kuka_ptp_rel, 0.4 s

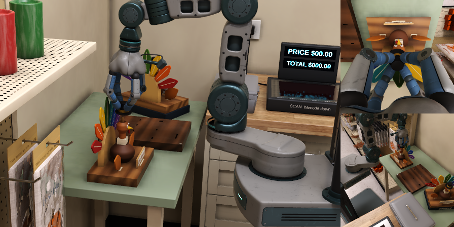R joints 38 -26 -10 116 1 69 -43, 485 -162 203, 9 -2 -100, 85 52 6, 20, tips 0 -20 157, 21 0 157, 0 19 157, -19 0 156. Torso joints 581. Camera 461 1396 721, -7 -94 -33, -100 6 4

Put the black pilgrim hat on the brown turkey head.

PTP_REL {A1 -0.44, A2 -0.14, A3 0.33, A4 -0.22, A5 0.78, A6 0.12, A7 -0.07}
GRIP(5.2)
SET_middle({middle_x 0.0, middle_y -1.0, middle_z -0.1})
SET_ring({ring_x -1.1, ring_y 0.0, ring_z 1.4})
